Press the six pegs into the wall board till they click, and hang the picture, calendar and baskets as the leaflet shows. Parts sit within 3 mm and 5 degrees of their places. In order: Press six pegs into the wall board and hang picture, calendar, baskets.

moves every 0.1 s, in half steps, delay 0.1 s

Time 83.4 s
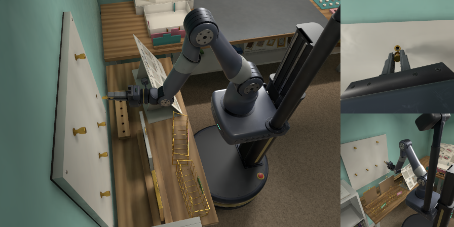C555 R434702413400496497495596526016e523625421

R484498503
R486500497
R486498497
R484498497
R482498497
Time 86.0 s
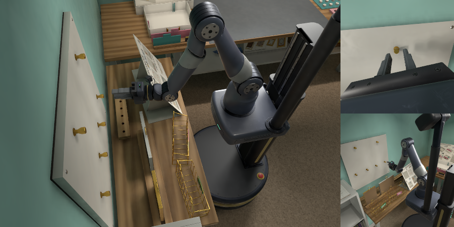C555 R444703416400508496507598519032e532619423

R556510498483498467500
R556508494483498465500
R557508488481496465500
R557506484481498467500
R557506480483498465500
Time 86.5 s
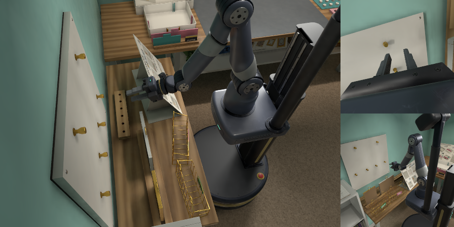C555 R459705414407536491536593504035e552609426

R557504476485498465500
R557504474485498465500
R557504472485498465503
R559504472487500463500
R559506470491500464500
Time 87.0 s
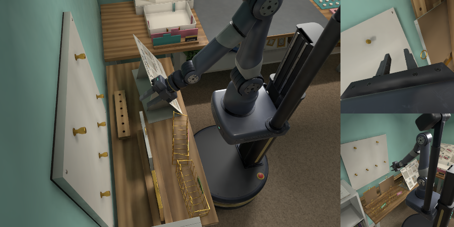C555 R475707406424563483564576492038e572605429

R561510472493500464500
R563516477498502462500
R565522481502502462500
R567530485504502462500
R567538489506500462500
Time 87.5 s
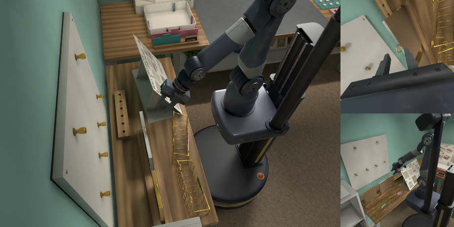C555 R492712400449584483586550489038e581605431

R568546493508500462500
R568554497510500462500
R566562501511498464500
R562570504513496465500
R562578506513494467500
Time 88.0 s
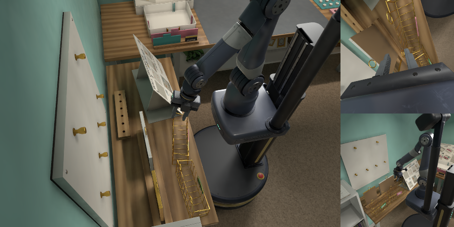C555 R510727400481598492598519494038e571605427

R554586506513494471500
R546588506513494475500
R528578505507496484500
R512558504502498494500
R502530502500500498500
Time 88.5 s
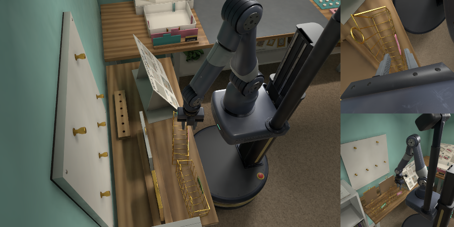C555 R520748401500600500600500499038e549611415

R500508500
hold
hold
R500522500
R502546500
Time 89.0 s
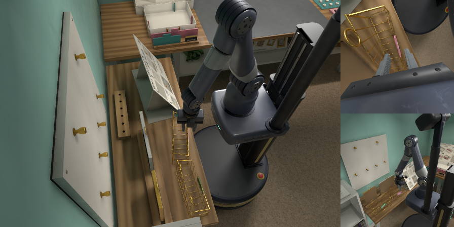C555 R520751401500600500600500498038e546613413

R502560500
R502560500
R500550500
R500532500
R500514502
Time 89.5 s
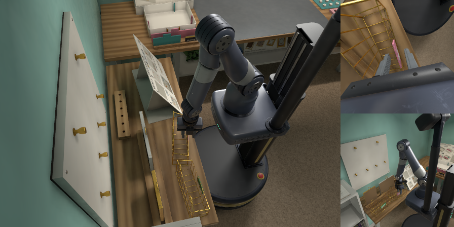C555 R520765400500600500600500498038e532623406

R502504502
hold
R500500500500500500462
hold
hold
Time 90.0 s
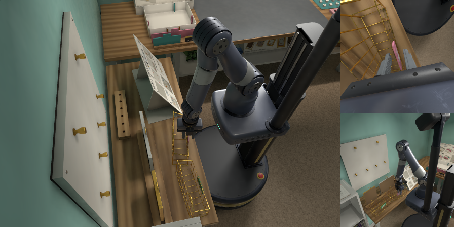C555 R520766400500600500600500499024e531623405

R502498502
hold
hold
R500496502
R500480502
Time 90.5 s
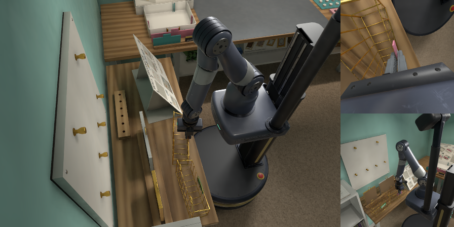C555 R521766401500600500600500498006e531623406

R500460502
R498434506500498500500
R492414512500494500500
R479406521500488502500
R467406527500482502500
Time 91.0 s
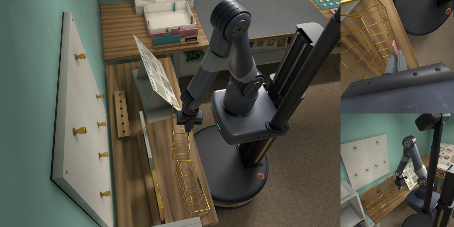C555 R518747403500600500600500503006e549611417

R461406516500480500500
R460406498500482500500
R463406478500486500500
R465410463500490500500
R466416449
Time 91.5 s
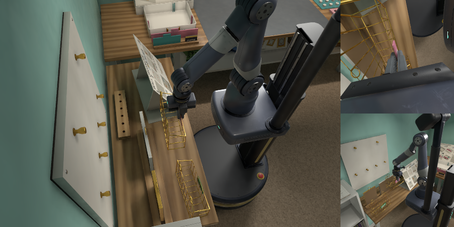C555 R508722401500600500598500518006e565606425

R468422441500498500500
R469428433
R465436427
R461448422
R457460418
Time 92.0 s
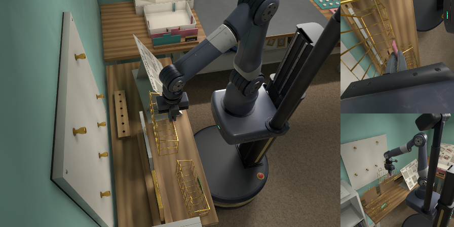C555 R498704382500600501598499519006e563607420

R453470414
R449480412
R447488414
R445494414
R445500414
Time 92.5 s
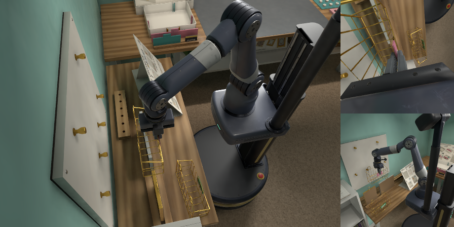C555 R484699357501600501598499519006e548614406

R445504416
R445508420
R449510426
R460510440
R474506459
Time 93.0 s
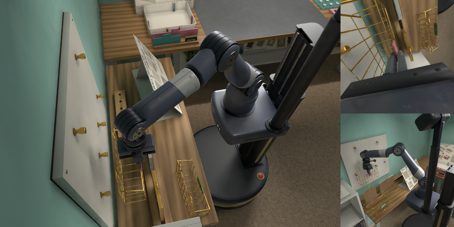C555 R470702336501600501598499519006e533629390

R487502481
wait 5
R502496504
hold
hold
hold
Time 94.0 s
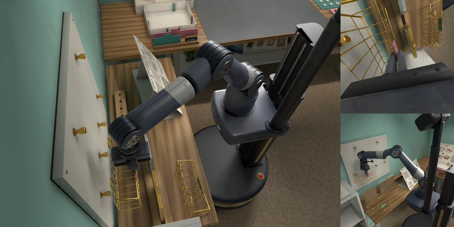C555 R468703334500600500598500519006e532631388

R500522504
R498546504
R498562504
R498562502498498502500
R494556502
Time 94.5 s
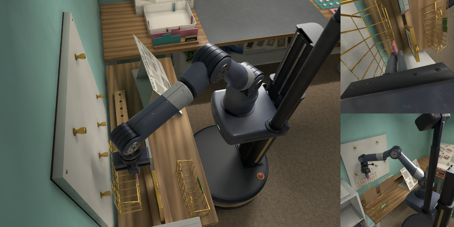C555 R467715334500600500598500519006e530634387

R488544502
R482524499
R480506499
R478498499
R478498497
